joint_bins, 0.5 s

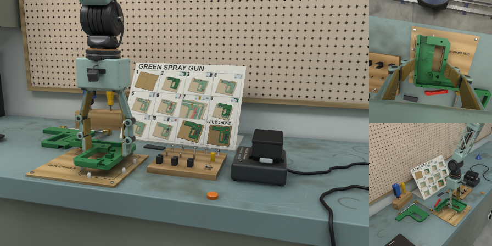R joints -3 45 113 2 23 2, 739 44 62, -1 1 -100, 0 100 1, 107. Torso joints 164. Camera -65 -394 349, 94 25 -24, 26 -97 1

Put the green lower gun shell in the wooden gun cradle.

128 128 128 128 127 128 141 128
